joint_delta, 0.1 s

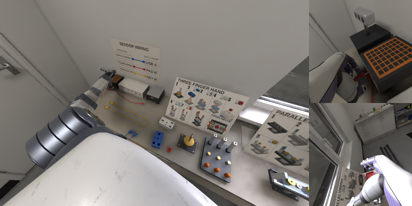R joints 11 147 17 141 -97 76 6, 430 -340 553, 86 -6 -50, -12 -99 -9, 96, tips 15 -12 123, 21 106 124, 4 106 125, -13 107 122, -28 104 102. L joints 12 55 1 44 21 -45 84, 424 826 27, 32 7 -94, 13 -99 -3, 1, tips 18 -35 106, 19 -56 108, 6 -46 62, -10 -43 56, -22 -42 51. Torso joints 759. Base. Head 39 51. Camera 109 48 685, 49 40 -77, 63 -78 0

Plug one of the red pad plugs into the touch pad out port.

R498500500499499500500500 L548496477472484462486499t503478486i505521484m500500500r500500500l500500500 B500500500
